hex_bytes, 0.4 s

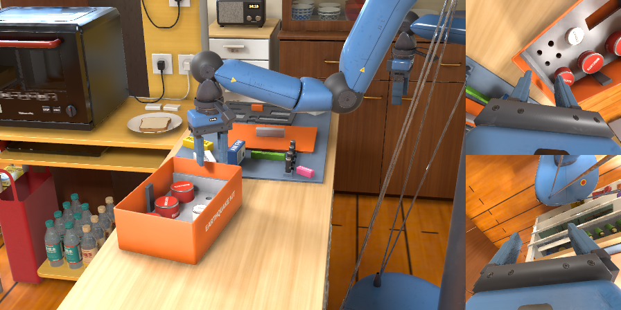R 504 587 1689, 0 100 0, -43 1 -90, 94. L -68 575 1239, 0 100 0, -93 0 -36, 47. Base. Camera 707, -1 42 91, 100 3 0

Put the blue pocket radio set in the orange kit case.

8008008008008008000003074AA816800800C81810800800800
